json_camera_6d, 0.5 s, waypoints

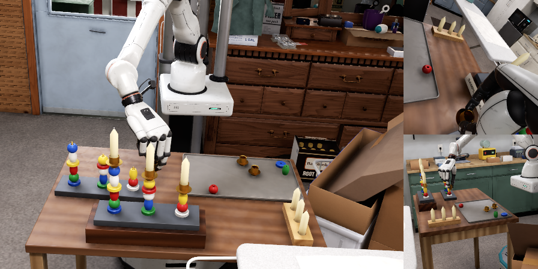R -148 86 1470, -6 90 44, 73 34 -60, 10, tips 22 43 176, 23 86 178, 10 63 92, -14 59 81, -31 59 74. Camera 874, 8 -89 -45
{"arm": {"position": [-0.148, 0.086, 1.470], "rotation": [0.685, -0.281, 0.672, 0.726, 0.340, -0.598], "gripper": 0.010, "thumb": [0.022, 0.043, 0.176], "index": [0.023, 0.086, 0.178], "middle": [0.010, 0.063, 0.092], "ring": [-0.014, 0.059, 0.081], "little": [-0.031, 0.059, 0.074]}}

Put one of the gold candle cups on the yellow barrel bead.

{"arm": {"position": [-0.198, 0.069, 1.441], "rotation": [0.686, -0.281, 0.671, 0.725, 0.345, -0.596], "gripper": 0.000, "thumb": [0.022, 0.053, 0.174], "index": [0.023, 0.077, 0.175], "middle": [0.009, 0.063, 0.090], "ring": [-0.014, 0.061, 0.080], "little": [-0.031, 0.060, 0.072]}}
